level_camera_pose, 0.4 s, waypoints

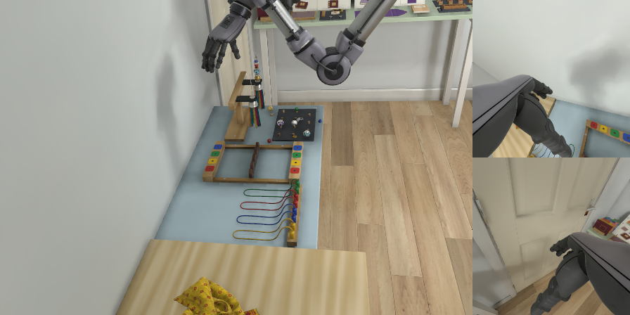R 134 639 1947, -34 91 -22, -45 5 89, 96, tips 15 -12 123, 26 105 124, 5 106 125, -16 106 122, -40 102 103. L -101 508 1222, -9 100 1, 78 6 62, 96, tips 15 12 123, 26 -105 124, 5 -106 125, -16 -106 122, -40 -102 103. Base. Camera 934, -7 58 81, 99 11 0
R533660737466591478455505589096t500500500i500500500m500500500r500500500l500500500 L475627555491600501578506562096t500500500i500500500m500500500r500500500l500500500 B500500500

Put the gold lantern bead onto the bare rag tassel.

R533660736466591478455505589096 B452585544
